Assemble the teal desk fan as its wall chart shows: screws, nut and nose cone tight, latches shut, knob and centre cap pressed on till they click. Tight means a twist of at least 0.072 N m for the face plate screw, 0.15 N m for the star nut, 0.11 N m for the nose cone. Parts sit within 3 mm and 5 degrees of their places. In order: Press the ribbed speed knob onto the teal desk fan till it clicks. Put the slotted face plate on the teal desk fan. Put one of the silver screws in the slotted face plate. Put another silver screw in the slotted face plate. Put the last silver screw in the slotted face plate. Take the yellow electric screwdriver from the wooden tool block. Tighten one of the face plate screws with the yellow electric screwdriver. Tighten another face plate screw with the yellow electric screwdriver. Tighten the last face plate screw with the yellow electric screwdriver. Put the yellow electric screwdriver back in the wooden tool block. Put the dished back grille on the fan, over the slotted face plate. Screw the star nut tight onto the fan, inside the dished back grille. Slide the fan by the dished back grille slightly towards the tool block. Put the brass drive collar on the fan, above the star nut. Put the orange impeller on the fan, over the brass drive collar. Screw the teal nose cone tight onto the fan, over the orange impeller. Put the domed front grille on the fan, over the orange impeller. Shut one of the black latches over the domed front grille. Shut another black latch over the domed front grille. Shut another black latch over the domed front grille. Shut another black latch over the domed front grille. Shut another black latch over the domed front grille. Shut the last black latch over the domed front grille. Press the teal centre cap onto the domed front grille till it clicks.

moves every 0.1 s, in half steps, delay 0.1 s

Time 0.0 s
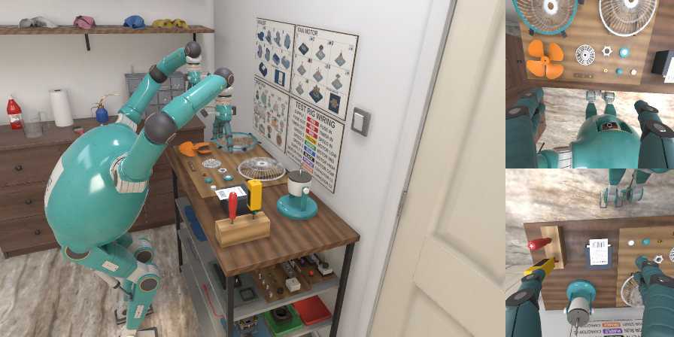C526 R477623555499600500461500592126t500425646i512574647m488574647e434591500 L436614653500600500539499408126t500575645i512426647m488426647e386592696

hold
R500494500 L500494500
R498482499e498486499 L498482499e497482498
R496466499501500498500e497470498 L497466498501500498500e492466497
R496452499e493456500 L497452498e492454494
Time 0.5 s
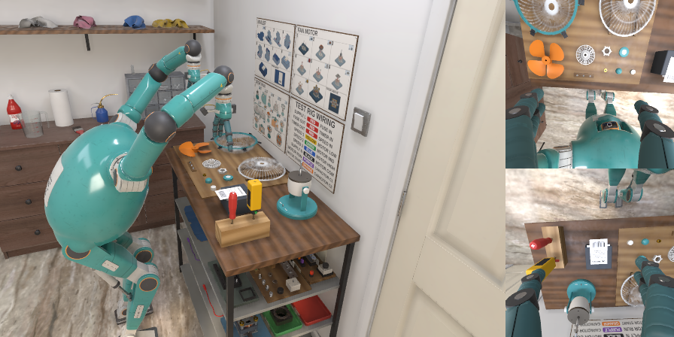C526 R477619554500600500461500592126t500425646i512574647m488574647e433588499 L436609653501600500539500408126t500575645i512426647m488426647e385588695

R498444499e491450506 L496444499e494454491
R498444499e490448507 L497444500501500498500e493452492
R498454499500500497500e489450501 L498454499e494456495
R497454500e487450500 L498454499e492454494
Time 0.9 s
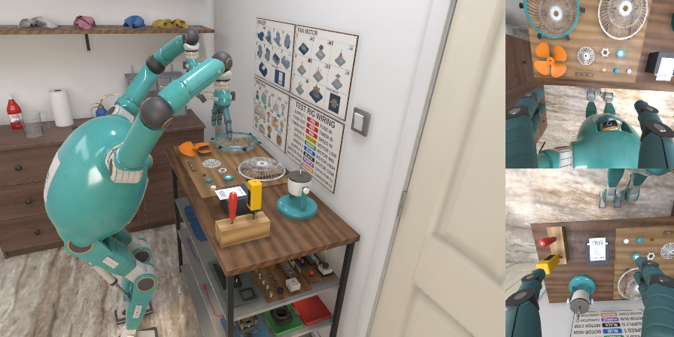C526 R476608554501600500461500592126t500425646i512574647m488574647e431577500 L435598653502600501539500408126t500575645i512426647m488426647e384578693

R497454500e486446502 L498456499e492456494
R498452499e484444505 L498454499e490454493
R500456500e482444507 L500456500e490456493
R502460501e484444508 L500458500e490458493
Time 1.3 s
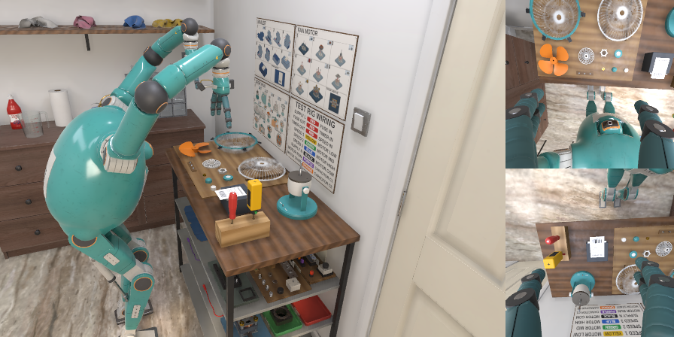C526 R476597554501600500461500592126t500425646i512574647m488574647e428565502 L434588653502600501539500408126t500575645i512426647m488426647e382567691

R502466501e486446509 L502466501e490462493
R506478502500500503500e490454510 L506480505499500502500e489466491
R509498504499500504500e504480508 L511498506498500503500e496484495
R508508503 L509508504
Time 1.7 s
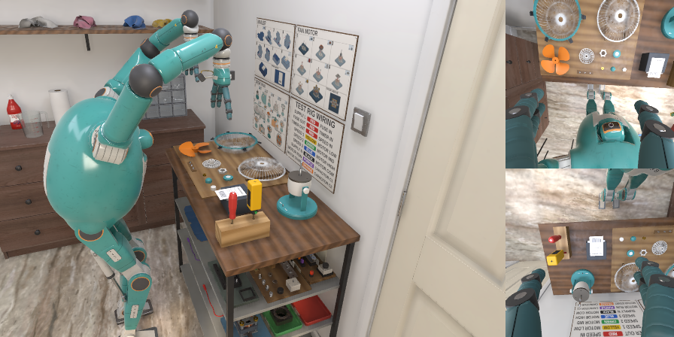C526 R477592554500600500461500592126t500425646i512574647m488574647e426555504 L435582653501600500538499408126t500575645i512426647m488426647e380560689

L506510502
R500494500
hold
Lt500499500i500501500m500501500
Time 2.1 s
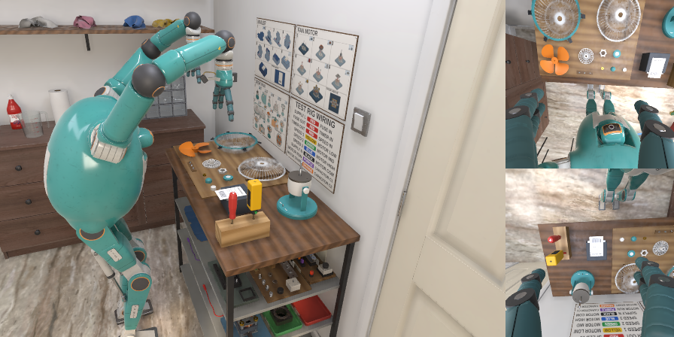C526 R477594555499600500461500592126t500425646i512574647m488574647e427556504 L436584653500600499539499408126t500575645i512426647m488426647e381561689

R493504487 Lt500491500i500509500m500509500
R482514468 Lt500488500i500512500m500512500
R469524448 Lt500489500i500511500m500511500
R461530435 Lt500492500i500511500m500511500
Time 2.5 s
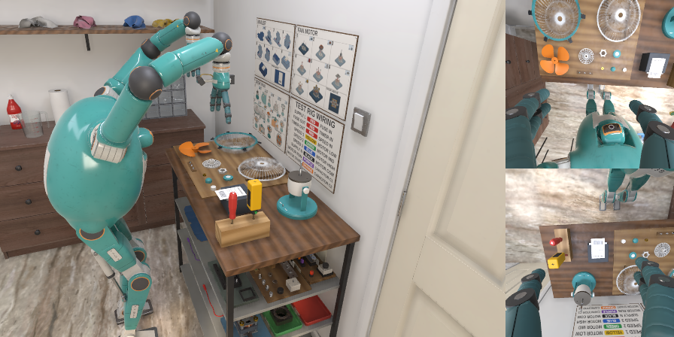C526 R474597549499600500461500592126t500425646i512574647m488574647e425559496 L436584654500600499539499408109t500564646i512438647m488438647e381561689

R458536427501500498500 Lt500493500i500511500m500511500
R458538427 Lt500494500i500511500m500511500
R461534432 Lt500494500i500511500m500511500
R463532439 Lt500494500i500511500m500511500
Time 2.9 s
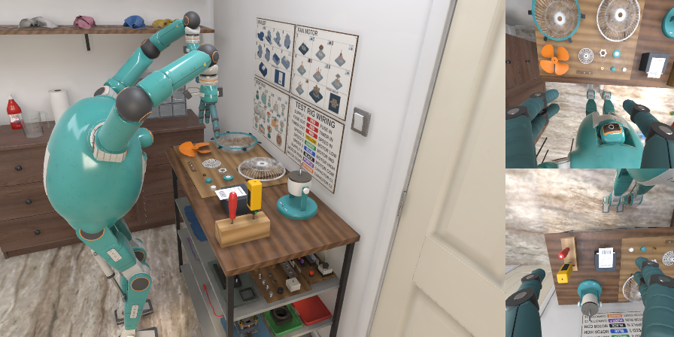C526 R465604534500600501461500592126t500425646i512574647m488574647e422571477 L436584653500600499539499408089t500556646i512450647m488450647e381561689

R469526448 Lt500493500i500511500m500511500
R474522458 Lt500492500i500511500m500511500
R483516472 Lt500491500i500512500m500512500
Lt500491500i500512500m500512500
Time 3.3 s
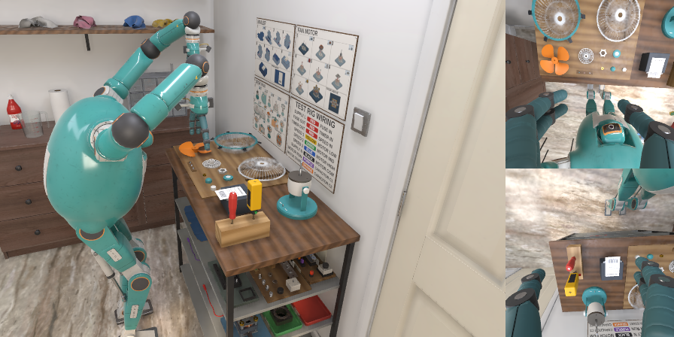C526 R459609525500600501461499592126t500425646i512574647m488574647e422583468 L436584653501600499539499408067t500547646i512463647m488463647e381561689

R498500499 Lt500491500i500505500m500505500
Lt500491500i500505500m500505500
Lt500489500
Lt500498499i500503499m500503499
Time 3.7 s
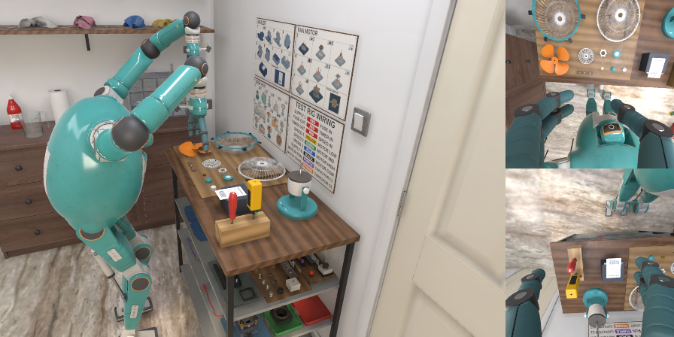C526 R459609524500600500461500592126t500425646i512574647m488574647e422583468 L436584654501600500539499408049t500536646i512470647m488470647e381561689

Lt500491498i500509498m500509498
Lt500495500i500501500m500501500
Lt500490498i500505499m500505499 B501497498
Lt500483495i500510497m500510497 B504490492
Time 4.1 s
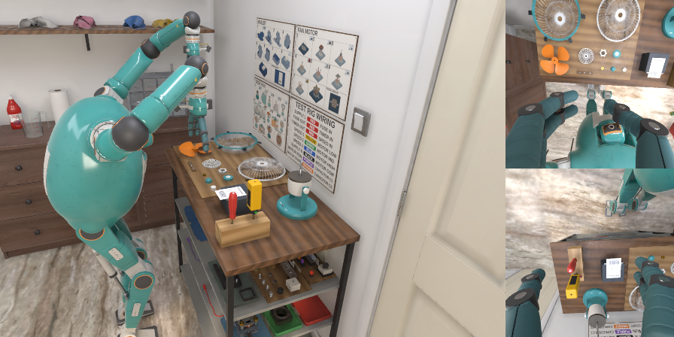C526 R459609524500600500461500592126t500425646i512574647m488574647e422583467 L436584653501600499538499408037t500529645i512475646m488475646e381561689

Lt500501500i500497500m500497500 B507482486
R505502494501500498500 B509477482
Lt500509503i500492502m500492502 B509476481
B507480485
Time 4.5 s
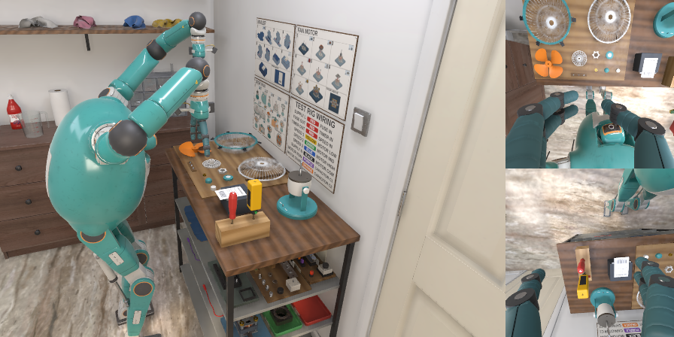C526 R463610512501600501466500594126t500425646i512574647m488574647e423584457 L447584642500600500534500406038t500528645i512473646m488473646e393561681

B503490492
hold
B500500500
B501499499
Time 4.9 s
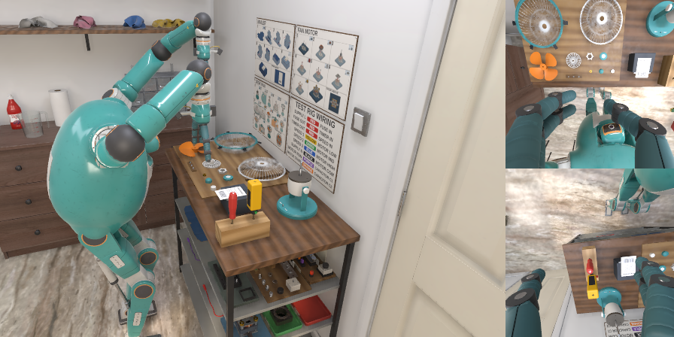C526 R463609509501600500467500594126t500425646i512574647m488574647e423584454 L448584639501600500533499405039t500529645i512472646m488472646e396561678

B501497498
B501496497
B502495496
B502495496
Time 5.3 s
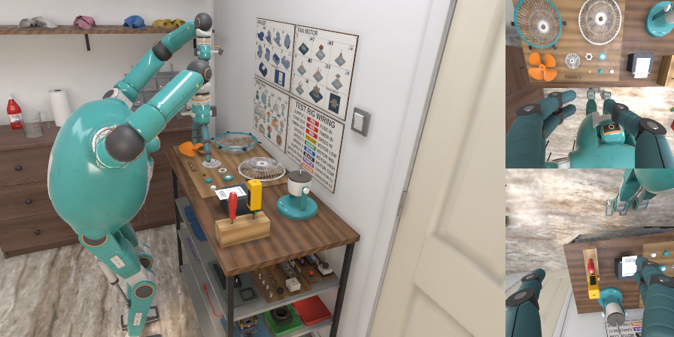C526 R464609506501600500468500595126t500425646i512574647m488574647e423584452 L450584636501600500532499405039t500529645i512472646m488472646e398561676

B502494495
B503493495
B503493494
B503492494
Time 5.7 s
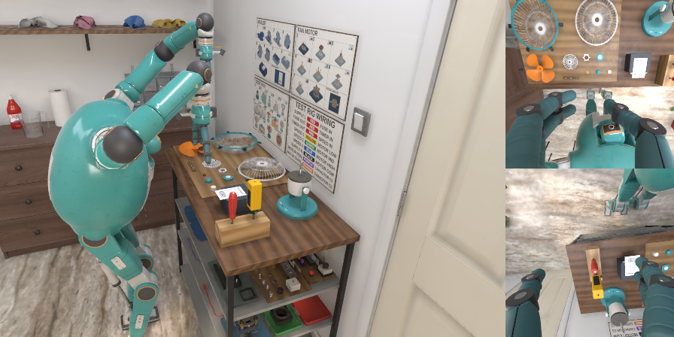C526 R465609502501600500469500595126t500425646i512574647m488574647e423584449 L453584633500600500530499405039t500529645i512472646m488472646e401561674

B503491493
B504491493
B504491493
B504491492
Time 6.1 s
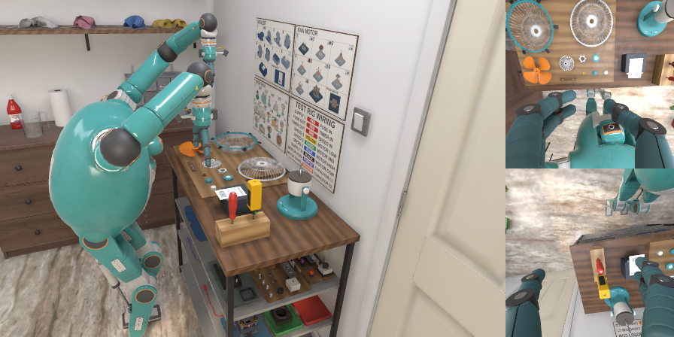C526 R466609497501600500471500596126t500425646i512574647m488574647e423584445 L457584628501600500528499404039t500529645i512472646m488472646e406561670

B503490492
B503490492
B504490492
B504490492
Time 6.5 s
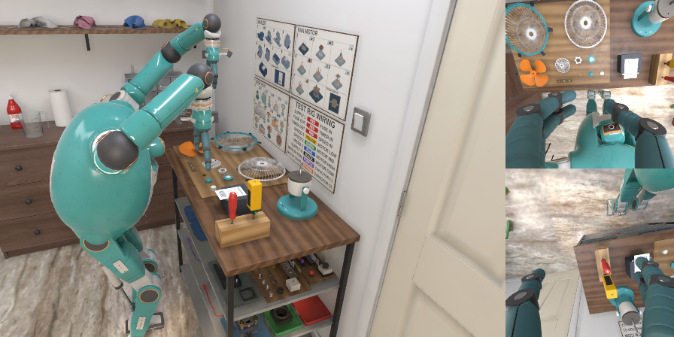C526 R467609491501600500474500596126t500425646i512574647m488574647e423584440 L461584622501600500526499403039t500529645i512472646m488472646e411561665

B504489492
B504490492
B504490492
B504491493
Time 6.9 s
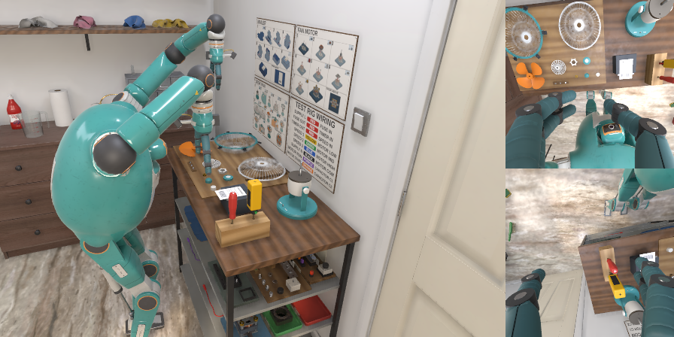C526 R468609485501600500476500597126t500425646i512574647m488574647e423584435 L466584616500600500524499403039t500529645i512472646m488472646e417561660

B503491493
B503491493
B503492493
B503492494
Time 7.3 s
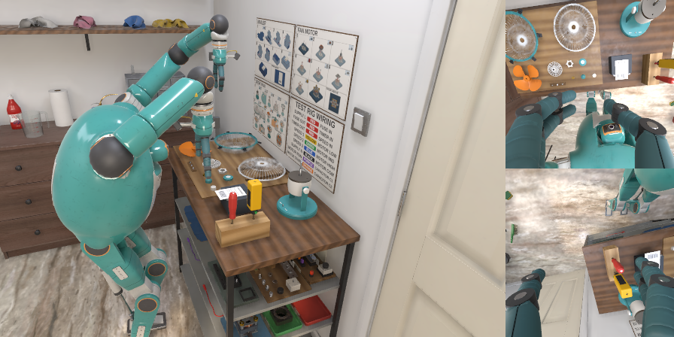C526 R469609480501600500478500598126t500425646i512574647m488574647e422584430 L469584611500600500522499402039t500529645i512472646m488472646e421561656

B503493495
B503494495
B502495495
R500500500 B502495496
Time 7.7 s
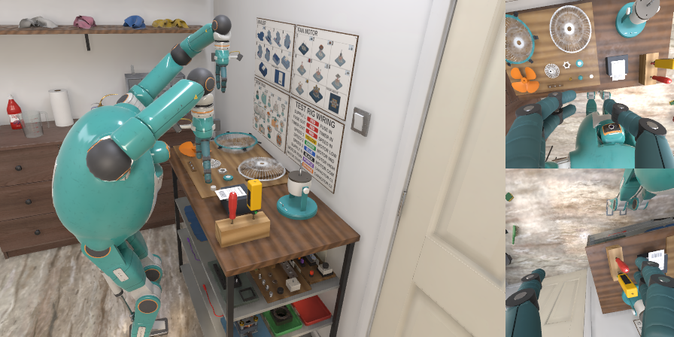C526 R470609476501600500479500598126t500425646i512574647m488574647e422584427 L472584607500600499520499402039t500529645i512472646m488472646e424561653

B501496497
B501497498
B501498498
B501498499
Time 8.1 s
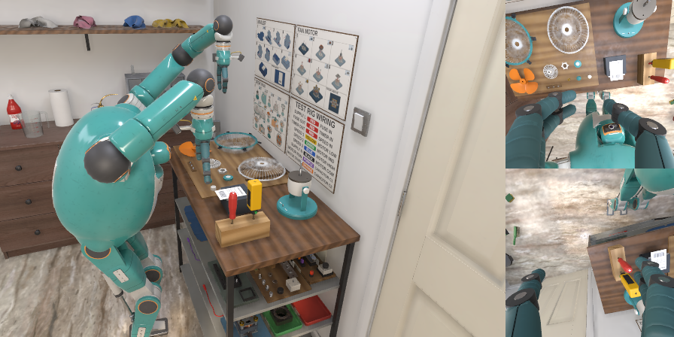C526 R470609474501600500480500598126t500425646i512574647m488574647e422584426 L473584605500600500519499402039t500529645i512472646m488472646e426561651

hold
hold
hold
hold
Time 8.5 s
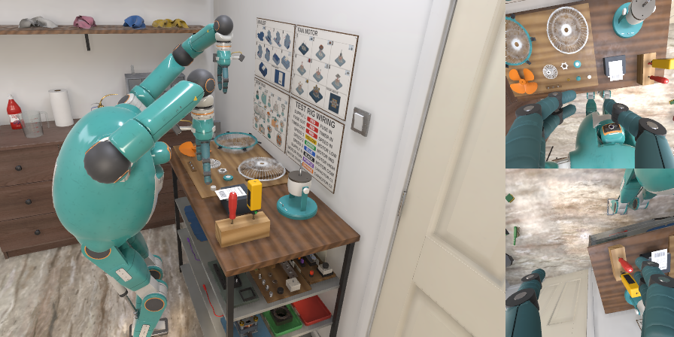C526 R470609474501600500480500598126t500425646i512574647m488574647e422584425 L473584605500600499519499402039t500529645i512472646m488472646e426561651

hold
hold
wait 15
B499500500
B495499500
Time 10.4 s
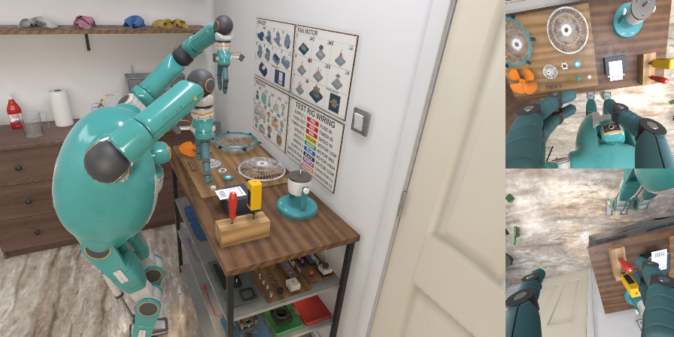C526 R470609474501600500480500598126t500425646i512574647m488574647e422584425 L473584605500600499519499402039t500529645i512472646m488472646e426561651

B491498500
B491498500
B496498499
B501495496
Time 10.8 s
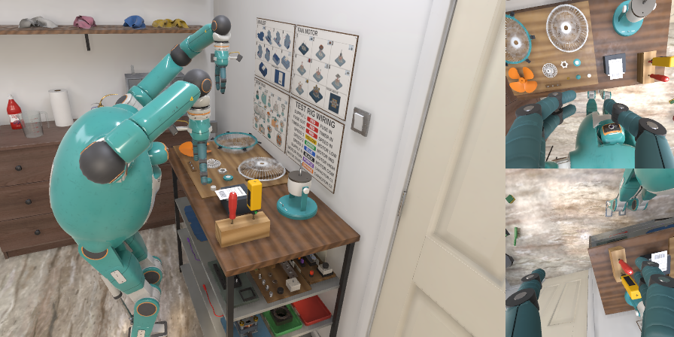C526 R466609472501600500480500598126t500425646i512574647m488574647e419584424 L469583603501600500519499402039t500529645i512472646m488472646e423561650

B504490493
B506484489
B507479486
B508475483
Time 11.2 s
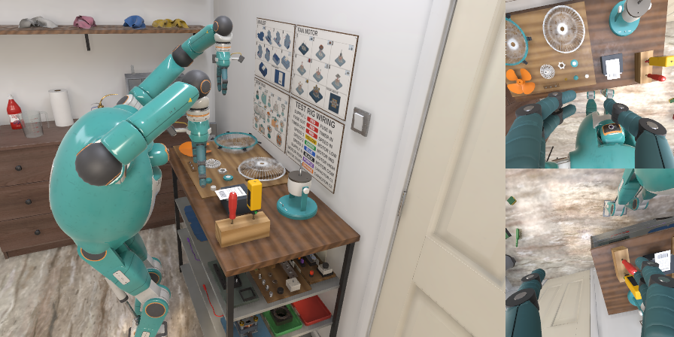C526 R468609466501600500483500598126t500425646i512574647m488574647e419584417 L474584597500600499517499401039t500529645i512472646m488472646e429561643

B509472480
B510469478
B511466476
B511464474
